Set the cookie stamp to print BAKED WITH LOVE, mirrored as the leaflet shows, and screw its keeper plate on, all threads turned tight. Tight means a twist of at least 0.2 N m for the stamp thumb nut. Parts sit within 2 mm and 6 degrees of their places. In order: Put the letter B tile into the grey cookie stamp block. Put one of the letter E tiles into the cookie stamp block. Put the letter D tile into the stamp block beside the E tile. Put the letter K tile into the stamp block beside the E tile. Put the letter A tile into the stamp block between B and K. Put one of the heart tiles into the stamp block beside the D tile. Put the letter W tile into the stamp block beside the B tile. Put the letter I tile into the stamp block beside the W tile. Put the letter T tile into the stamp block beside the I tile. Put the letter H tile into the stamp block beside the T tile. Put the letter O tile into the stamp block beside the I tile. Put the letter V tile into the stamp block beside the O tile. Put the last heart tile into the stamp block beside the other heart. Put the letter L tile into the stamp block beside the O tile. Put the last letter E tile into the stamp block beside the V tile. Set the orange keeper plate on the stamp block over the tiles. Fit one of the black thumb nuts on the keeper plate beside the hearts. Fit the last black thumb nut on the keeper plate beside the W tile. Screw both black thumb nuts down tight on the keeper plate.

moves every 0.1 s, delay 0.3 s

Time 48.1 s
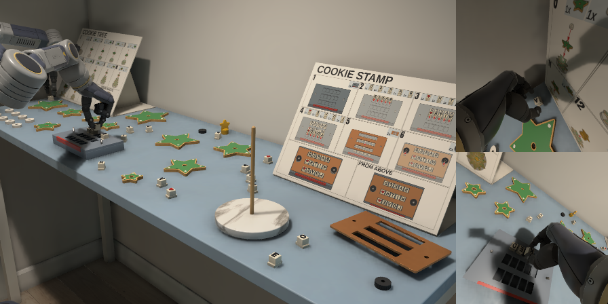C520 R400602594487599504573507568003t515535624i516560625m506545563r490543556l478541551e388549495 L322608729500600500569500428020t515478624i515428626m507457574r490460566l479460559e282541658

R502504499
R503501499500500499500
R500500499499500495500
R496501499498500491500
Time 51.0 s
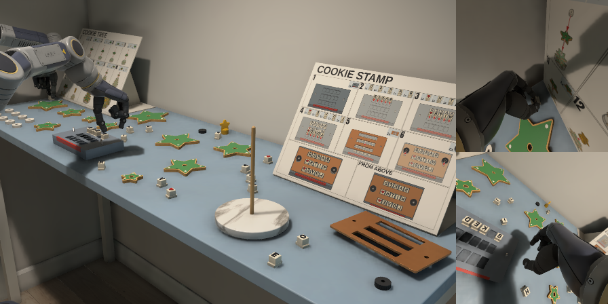C520 R422595564500600501577500563021t515522624i515572625m507543574r490541565l479539559e385543470 L321610729500600500571500429004t515469624i517443626m507457569r490460561l479460555e283542658

R535499448499503500500e492483474 L519472482500514500500
R535499448500503500500e493483478 L535480470501525500500m500500497r500499498l500499498
R535499449500503500500e494483481 L543489462501531499500
R535500449500503500500e496484485 L545496460500533499500m500499498r499499499
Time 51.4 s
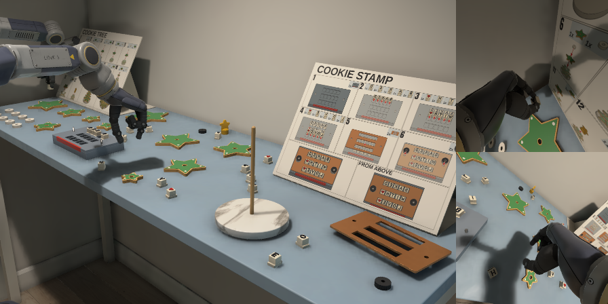C520 R437596542499600500580500560021t515522624i515572625m507543574r490540566l478539560e381536456 L325598726500600500564500423004t515469624i516443626m507456566r490459558l479460553e278539659

R535500449500503500500e498485488 L546500460500534499500
R534502450500503499500 L546500460500534499500m500499499r500499499l500499499
R530511455500503499500 L546500460500533499500e502497504
R525522462 L546500460500534499500e506494507
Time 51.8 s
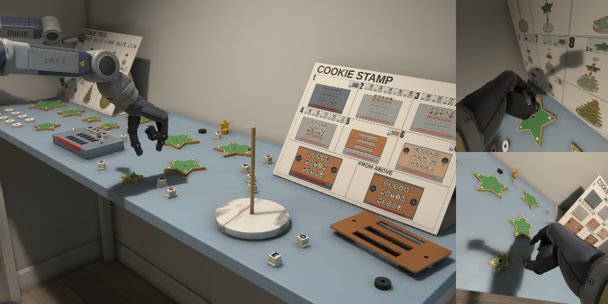C520 R453596520499600500583501556021t515522624i515572625m507543574r490540566l478539560e379529449 L345595710501600501520501402004t515469624i516443626m507455564r490458557l478459552e275539656

R514528478499501500500 L546500460500534499500e509494509
R504527493 L546499461500533498500e513493511
R499517500 L546499461500534498500e517491513
L546499461500534498500e521489515
